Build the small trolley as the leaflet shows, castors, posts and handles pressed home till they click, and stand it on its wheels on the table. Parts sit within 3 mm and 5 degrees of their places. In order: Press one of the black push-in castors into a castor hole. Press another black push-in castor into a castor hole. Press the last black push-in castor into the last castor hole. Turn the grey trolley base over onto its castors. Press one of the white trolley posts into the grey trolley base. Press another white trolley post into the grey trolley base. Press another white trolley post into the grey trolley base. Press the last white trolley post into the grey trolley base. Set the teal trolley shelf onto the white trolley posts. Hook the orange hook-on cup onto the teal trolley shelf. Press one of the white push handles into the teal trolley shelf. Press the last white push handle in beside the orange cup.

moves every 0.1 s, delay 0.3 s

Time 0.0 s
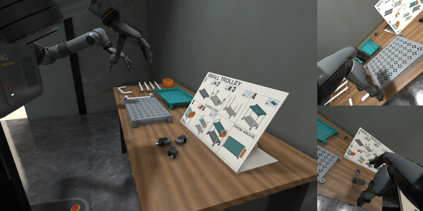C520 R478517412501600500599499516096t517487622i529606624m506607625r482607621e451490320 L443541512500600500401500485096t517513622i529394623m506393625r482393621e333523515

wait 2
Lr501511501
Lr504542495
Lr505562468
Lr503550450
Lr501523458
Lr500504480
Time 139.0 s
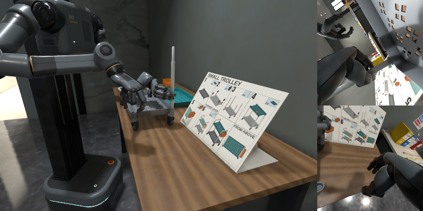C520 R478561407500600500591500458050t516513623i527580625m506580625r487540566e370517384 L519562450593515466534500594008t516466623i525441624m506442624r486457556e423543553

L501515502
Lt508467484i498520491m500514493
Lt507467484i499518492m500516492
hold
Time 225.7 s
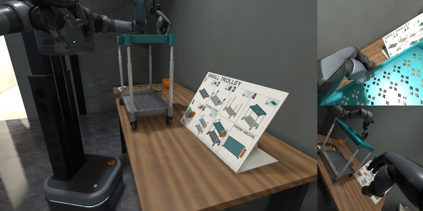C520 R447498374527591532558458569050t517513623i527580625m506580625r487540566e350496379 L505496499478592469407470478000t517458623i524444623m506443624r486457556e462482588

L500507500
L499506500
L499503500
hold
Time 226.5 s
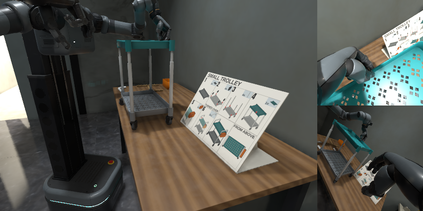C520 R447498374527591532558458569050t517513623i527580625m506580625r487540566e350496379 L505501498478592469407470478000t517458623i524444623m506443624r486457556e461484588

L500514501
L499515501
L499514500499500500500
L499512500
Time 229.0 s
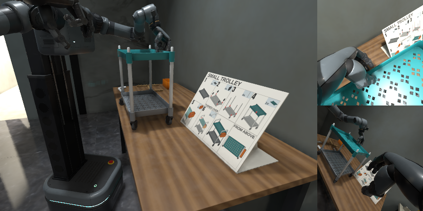C520 R447498374527591532558458569050t517513623i527580625m506580625r487540566e350496379 L505515499478592468407470479024t517472623i526430625m506433624r487458562e458490591

L502476503t500501500i500499500m500499500e504487498
L502476503m500499500e503486500
L502478502
L501487502
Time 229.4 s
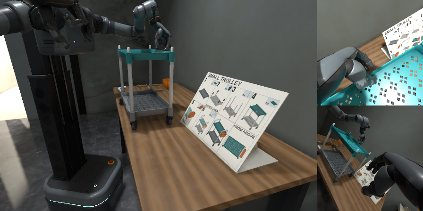C520 R447498374527591532558458569050t517513623i527580625m506580625r487540566e350496379 L505508500478592468407470479026t517474624i525432625m506432624r487459566e459488591

hold
hold
L500500500
L500499500
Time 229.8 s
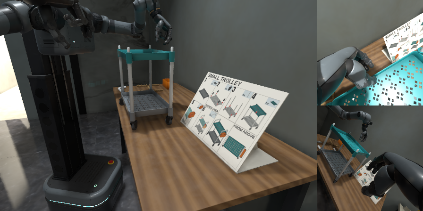C520 R447498374527591532558458569050t517513623i527580625m506580625r487540566e350496379 L506500500478592468407471478027t517475624i526431625m506431624r487459566e460483590

R500495500e500494500 L500495500e501495499
R500487500e500486500 L500487500e500487499
R499479501e500479500 L500479500e500479500
R499475501e501476499 L500476500e501476499
R500474500e501477499 L500475501e501477499
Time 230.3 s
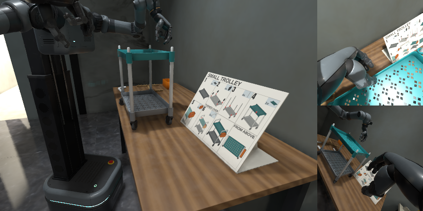C520 R447497374527591533558457569050t517513623i527580625m506580625r487540566e350495379 L506498500478592468407470479028t517475624i526431625m506431624r487459566e460482590

R500478500e501479499 L500478500e500479499
R500484500e500481501 L500484500e499481500
R500492500e499489501 L500492500e499489501
hold
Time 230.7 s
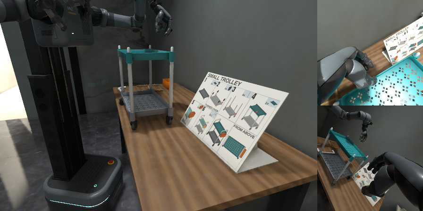C520 R447486374527591532558458569050t517513623i527580625m506580625r487540566e350486379 L506487501478592468407470479028t517475624i526431625m506431624r487459566e460473590

hold
hold
R500500500
hold
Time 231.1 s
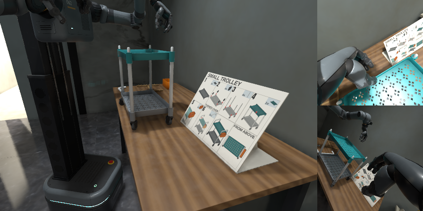C520 R447483374527591532558457569050t517513623i527580625m506580625r487540566e350481379 L506484500478592468407470479028t517475624i526431625m506431624r487459566e460468590

B500500503
B500500509
B500500517
B500500524
R501499502 L500500502 B500500531
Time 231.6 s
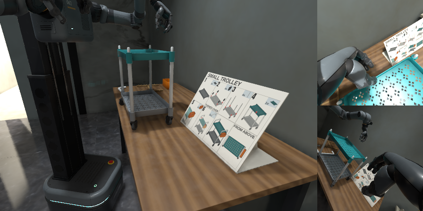C520 R447483374527591533558457569050t517513623i527580625m506580625r487540566e350481379 L506484501478592468407470478028t517475624i526431625m506431624r487459566e460468590

B500500537
B500500543
R501500501500499500500 B500500548
B500500553
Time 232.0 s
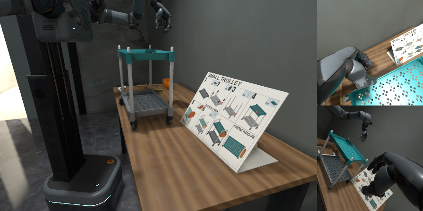C520 R457483381525590535553457574050t517513623i527580625m506580625r487540566e358481378 L505484512481592466409470471028t517475624i526431625m506431624r487459566e454468596

L500500501 B500500558
B500500563
B500500569
B500500573
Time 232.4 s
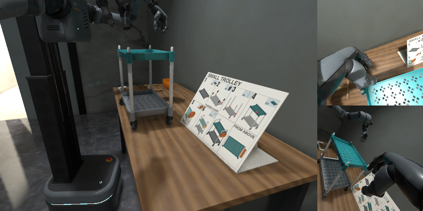C520 R474483396519590538540457581050t517513623i527580625m506580625r487540566e376481378 L502484532486592464414470458028t517475624i526431625m506431624r487459566e440468608

B500500576
L500500501 B500500579
B500500581
B500500584
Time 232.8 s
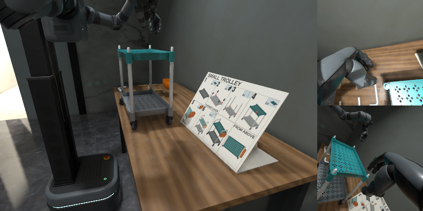C520 R494483420511590541523457588050t517513623i527580625m506580625r487540566e401481382 L493484560494592462425470441028t517475624i526431625m506431624r487459566e417468620

R500499501 B500500586
B500500586
L499500500 B500500585
B500500585
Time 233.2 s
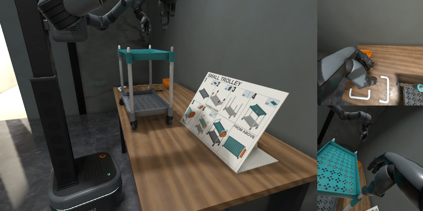C520 R510483453500590543501457590050t517513623i527580625m506580625r487540566e429481394 L475484589503592461442470424028t517475624i526431625m506431624r487459566e387468628

B500500584
B500500583
B500500581
B500500579
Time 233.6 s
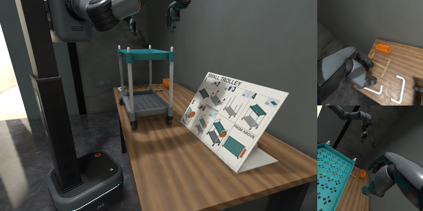C520 R518483492489590541478457588050t517513623i527580625m506580625r487540566e455480413 L450484613513592463463470412028t517475624i526431625m506431624r487459566e354468629

B500500575
B500500571
R500500499 B500500567
B500500562
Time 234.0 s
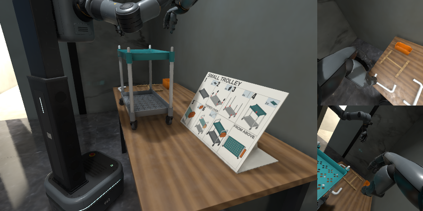C520 R516483528480591537457457580050t517513623i527580625m506580625r487540566e474480437 L421484630522592467485470406028t517475624i526431625m506431624r487459566e324468622

R500500499 B500500557
R500500499 B500500551
B500500545
L501499499 B500500539
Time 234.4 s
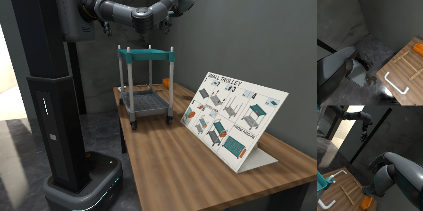C520 R508483557473591533442458570050t517513623i527580625m506580625r487540566e485481460 L395484638528592472504470405028t517475624i526431625m506431624r487459566e300468611

B500500533
R501500499 L501500500 B500500527
B500500520
R500500499 L501500500 B500500513
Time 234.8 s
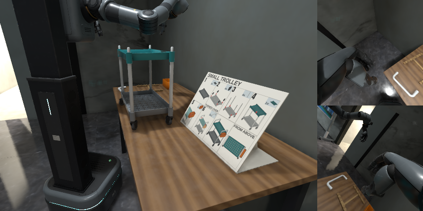C520 R500483574469591529434458562050t517513623i527580625m506580625r487540566e490481476 L377484640531592476516470406028t517475624i526431625m506431624r487459566e286468600

R500500498 B500500506
B505500501
L501500499 B516500500
B531500500
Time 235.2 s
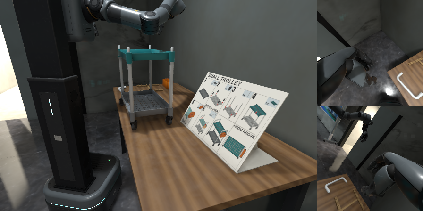C520 R496483581467591527430458558050t517513623i527580625m506580625r487540566e491481484 L369484641532592478521470407028t517475624i526431625m506431624r487459566e280468595

R501502507 B544500500
B553500500
B557500500
B558500500
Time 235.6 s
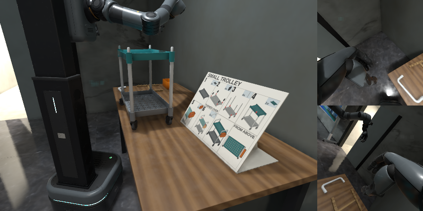C520 R497482588467590528430457558050t517513623i527580625m506580625r487540566e492481491 L371483648532592479521471407028t517475624i526431625m506431624r487459566e281468601

B554500500
B547500500
B536500500
B522500500
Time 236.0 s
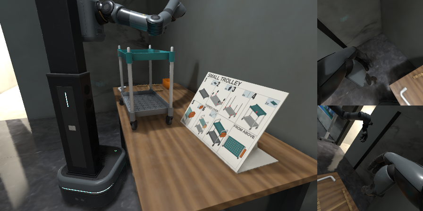C520 R502483615467591527430458558050t517513623i527580625m506580625r487540566e496481515 L375485674532592478521470407028t517475624i526431625m506431624r487459566e285468625

hold
hold
hold
hold
